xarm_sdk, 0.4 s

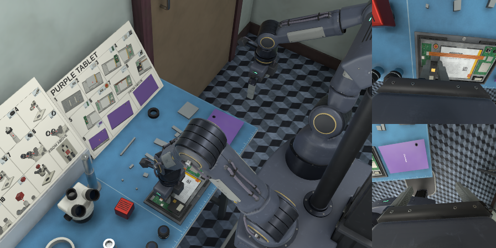R 322 -239 1012, 0 0 -100, 0 -100 0, 110. L 385 208 836, 0 0 -100, 0 -100 0, 17. Base. Camera -15 768 2161, 31 -51 -80, -84 -55 2
right.set_servo_cartesian([321.8, -238.7, 1012.3, -180.0, 0.1, 0.0])
right.set_gripper_position(850)
left.set_servo_cartesian([385.4, 208.1, 836.4, -179.9, 0.1, -0.1])
left.set_gripper_position(133)
base.move(0.0, 0.0, 0.0)

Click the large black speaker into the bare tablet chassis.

right.set_servo_cartesian([321.5, -238.7, 1012.4, -180.0, 0.1, 0.0])
left.set_servo_cartesian([385.3, 207.7, 831.8, -179.8, 0.1, 0.4])
left.set_gripper_position(100)
base.move(-0.1, -0.1, 0.0)
